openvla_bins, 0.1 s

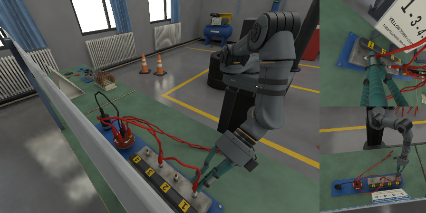R 129 257 483, -61 77 19, -67 -37 -64, 19. Base. Camera 619, -7 -82 -57

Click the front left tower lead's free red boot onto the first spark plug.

128 130 130 128 128 128 0 128 128 128
